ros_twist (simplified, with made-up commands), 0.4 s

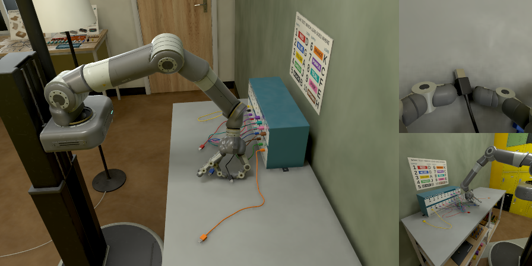R 625 -36 9, -12 -42 -90, -99 10 9, 18, tips 0 -23 159, 30 125 157, 0 19 160, -30 123 159. Base. Camera 510 -1015 893, 0 83 -55, 100 -4 -5

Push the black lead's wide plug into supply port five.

twist: {linear: {x: 0.000, y: -0.003, z: -0.001}, angular: {x: 0.00, y: 0.00, z: 0.00}}
gripper: {position: 0.006}
thumb: {thumb_x: 0.000, thumb_y: 0.008, thumb_z: -0.006}
index: {index_x: 0.000, index_y: -0.009, index_z: 0.009}
middle: {middle_x: 0.000, middle_y: -0.013, middle_z: -0.005}
ring: {ring_x: 0.000, ring_y: -0.009, ring_z: 0.005}
cmd_vel: {linear: {x: 0.000, y: 0.000}, angular: {z: 0.000}}
